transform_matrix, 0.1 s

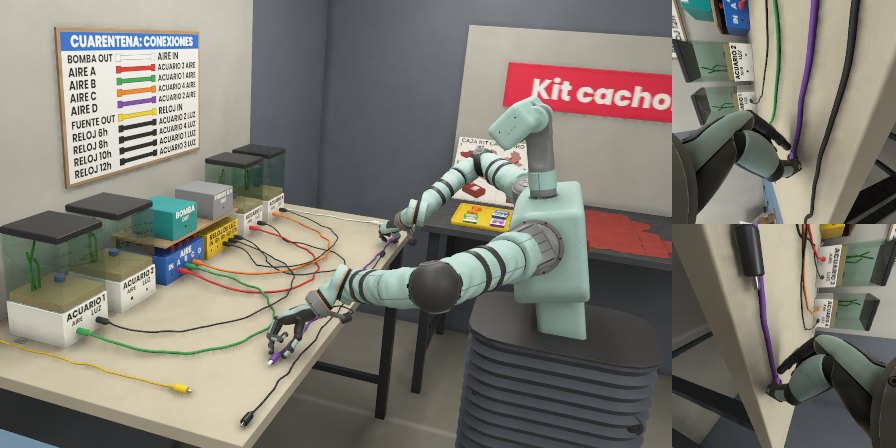R 531 -397 833, 2 -66 -75, 100 2 0, 9, tips 13 24 104, 13 54 105, 5 36 62. L 560 441 834, 7 66 -75, -99 10 0, 9, tips 13 -24 104, 13 -54 106, 6 -36 62. Base. Camera 97 1526 1501, 30 -91 -30, -94 -33 7
right matrix: -0.011 1.000 0.015 0.531 0.748 0.019 -0.663 -0.397 -0.663 0.004 -0.748 0.833; gripper: 0.009; thumb: 0.013 0.024 0.104; index: 0.013 0.054 0.105; middle: 0.005 0.036 0.062
left matrix: -0.077 -0.995 0.070 0.560 -0.742 0.104 0.663 0.441 -0.666 -0.001 -0.746 0.834; gripper: 0.009; thumb: 0.013 -0.024 0.104; index: 0.013 -0.054 0.106; middle: 0.006 -0.036 0.062
base: 0.000 0.000 0.000

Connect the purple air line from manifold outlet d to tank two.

right matrix: -0.011 1.000 0.016 0.531 0.749 0.019 -0.663 -0.398 -0.663 0.005 -0.749 0.830; gripper: 0.002; thumb: 0.013 0.030 0.103; index: 0.013 0.048 0.104
left matrix: -0.076 -0.995 0.070 0.560 -0.742 0.104 0.662 0.441 -0.666 -0.002 -0.746 0.831; gripper: 0.002; thumb: 0.013 -0.029 0.103; index: 0.013 -0.048 0.104
